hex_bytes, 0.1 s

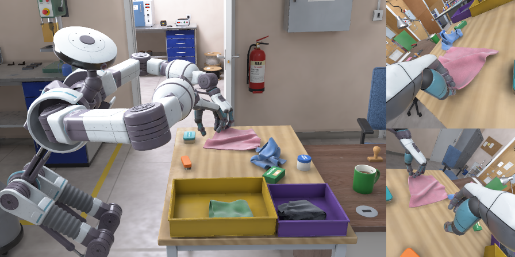R 53 603 1501, 10 99 5, 89 -11 43, 42, tips 21 27 153, 30 89 155, 6 89 154. L 132 716 1825, 2 100 -2, -70 3 71, 0, tips 21 -45 154, 30 -65 155, 6 -64 154. Base. Camera 757, -1 37 93, 100 3 0

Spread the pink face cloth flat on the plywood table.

81C8048098028027F4A658008008008008008008008008007FE80D7FD8008007F6FFF800800800800800800800800800800800800
